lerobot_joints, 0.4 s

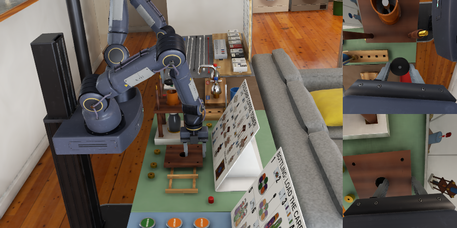R joints -2 59 7 110 -66 29 -22, 407 -110 25, 0 0 -100, 100 0 0, 61. L joints 9 7 10 137 -33 42 -70, 288 230 215, 1 0 -100, -99 13 -1, 50. Torso joints 586. Base. Camera 474 -1479 933, -10 88 -46, 99 7 -7
{"right_j1.pos": -1.6, "right_j2.pos": 59.4, "right_j3.pos": 7.4, "right_j4.pos": 110.0, "right_j5.pos": -65.5, "right_j6.pos": 28.8, "right_j7.pos": -21.6, "right_grip.pos": 55, "left_j1.pos": 9.0, "left_j2.pos": 6.6, "left_j3.pos": 10.2, "left_j4.pos": 136.7, "left_j5.pos": -33.4, "left_j6.pos": 41.8, "left_j7.pos": -70.3, "left_grip.pos": 46, "t1.pos": 586.1, "forward.pos": 0.0, "left.pos": 0.0, "turn_left.pos": 0.0}

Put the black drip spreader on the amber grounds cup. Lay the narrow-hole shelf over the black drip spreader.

{"right_j1.pos": -1.6, "right_j2.pos": 59.4, "right_j3.pos": 7.4, "right_j4.pos": 109.9, "right_j5.pos": -65.5, "right_j6.pos": 28.8, "right_j7.pos": -21.6, "right_grip.pos": 47, "left_j1.pos": 1.7, "left_j2.pos": 0.4, "left_j3.pos": 17.8, "left_j4.pos": 127.1, "left_j5.pos": -22.4, "left_j6.pos": 60.3, "left_j7.pos": -69.5, "left_grip.pos": 37, "t1.pos": 586.0, "forward.pos": 0.0, "left.pos": 0.2, "turn_left.pos": 0.0}
